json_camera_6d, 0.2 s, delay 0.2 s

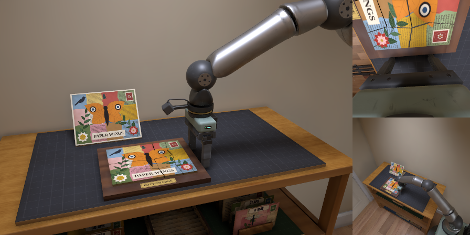R 62 101 826, 0 92 40, -30 -38 88, 90. Base. Camera 449, 1 -92 -40
{"arm": {"position": [0.062, 0.101, 0.826], "rotation": [-0.955, 0.115, -0.274, -0.297, -0.380, 0.876], "gripper": 0.090}, "base": [0.000, 0.000, 0.000]}

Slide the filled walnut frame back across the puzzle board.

{"arm": {"position": [-0.006, 0.110, 0.806], "rotation": [-0.952, 0.112, -0.284, -0.305, -0.384, 0.871], "gripper": 0.090}, "base": [0.000, 0.000, 0.000]}
